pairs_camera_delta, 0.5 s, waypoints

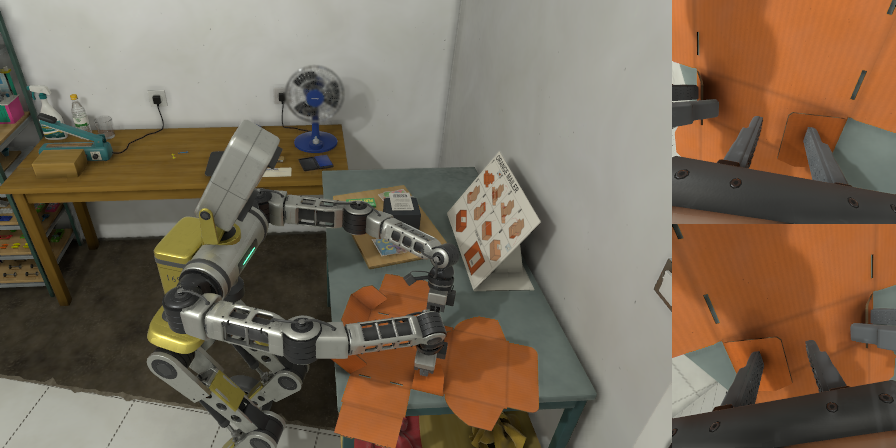R 233 353 1351, 10 57 81, 27 -80 53, 51. L 267 284 1447, -10 95 29, 27 -25 93, 50. Base. Camera 1131, 0 -81 -59

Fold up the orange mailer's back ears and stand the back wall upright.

R: position x=+2 y=+13 z=+18 rotation rx=+2.2 ry=+0.4 rz=-0.5 grip=-1 | L: position x=-2 y=+22 z=+7 rotation rx=-2.0 ry=-0.3 rz=+0.5 grip=-1 | base forward=+0 left=+0 turn_left=+0.0
